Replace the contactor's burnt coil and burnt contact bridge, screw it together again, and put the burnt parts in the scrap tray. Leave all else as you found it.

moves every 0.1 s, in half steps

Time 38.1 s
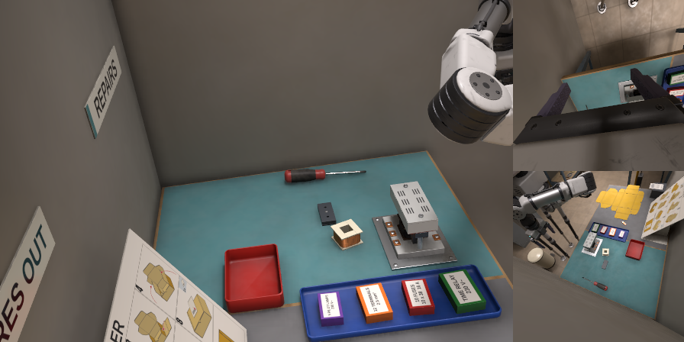C532 R608642512500600499506499400110e567598433

hold
B503497500
B510489500
B517480500
B521475500
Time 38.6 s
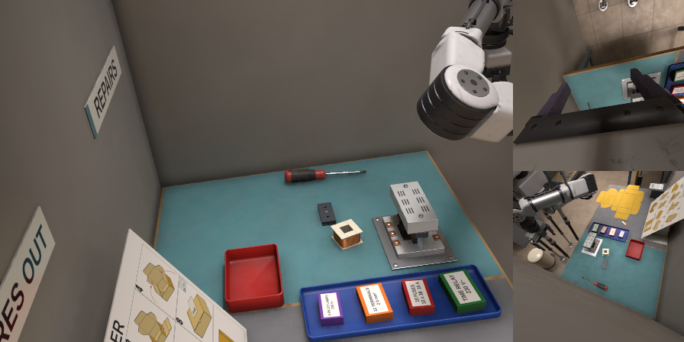C532 R603642517500600500506500400110e564598437

B520478500
B512486500
hold
hold
hold
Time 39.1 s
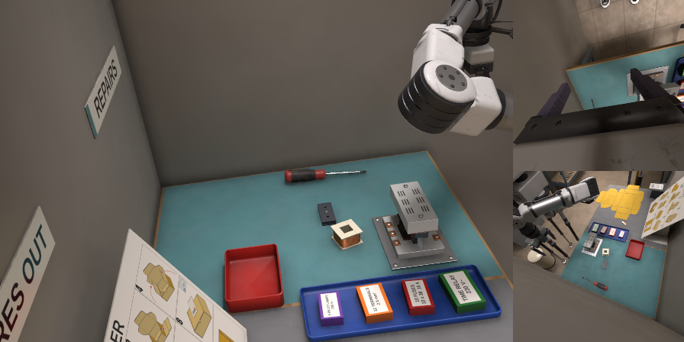C532 R599642522500600499506499400110e558598443

hold
hold
hold
R496500501500500500462
R468502504501500497500
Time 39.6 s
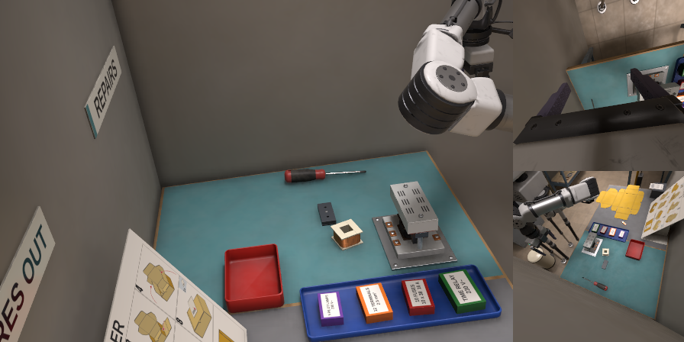C532 R598642522500600500505500400110e558598443

R434504511503500495500
R400514516503500495500
R380524520504500494500
R370534521504500492500
R370542521504500492500e489546493
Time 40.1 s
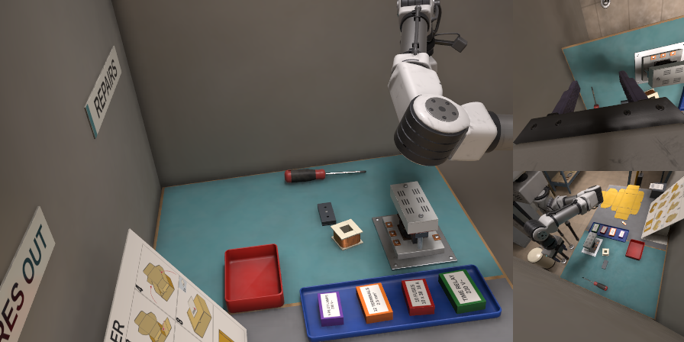C532 R570648527507600502505502400072e555609438

R370548521504500494500
R372550520504500494500
R373552522504500494500
R375556522504500494500e490538526
R376558521504500494500e490532535
